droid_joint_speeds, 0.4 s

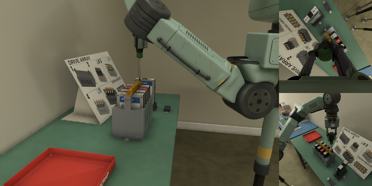R joints -19 124 66 85 56 110 50, 597 -262 331, 1 -6 -100, -77 64 -5, 31. Torso joints 606. Base. Camera 406 682 385, 19 -95 -27, -98 -20 1

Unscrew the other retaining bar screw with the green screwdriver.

[-0.02, -0.01, -0.02, 0.03, 0.00, -0.01, -2.25, 0.99, 0.001, 0.000, 0.000, 0.000]
